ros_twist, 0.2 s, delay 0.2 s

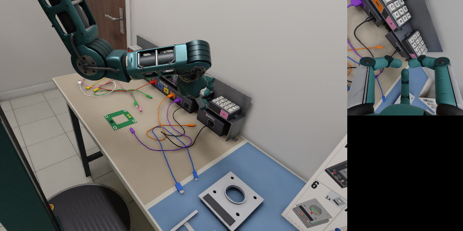R 479 -221 171, 66 -5 -75, 30 -90 32, 17, tips 0 -17 136, 15 8 137, -15 8 136. Base. Camera -30 -603 554, 56 57 -60, 76 -64 9

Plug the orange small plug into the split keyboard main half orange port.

twist: {linear: {x: -0.028, y: 0.107, z: -0.212}, angular: {x: 0.09, y: 0.35, z: -0.71}}
gripper: {position: 0.017}
thumb: {thumb_x: 0.000, thumb_y: 0.000, thumb_z: 0.000}
index: {index_x: 0.000, index_y: 0.000, index_z: 0.000}
middle: {middle_x: 0.000, middle_y: 0.000, middle_z: 0.000}
cmd_vel: {linear: {x: 0.000, y: 0.000}, angular: {z: 0.00}}
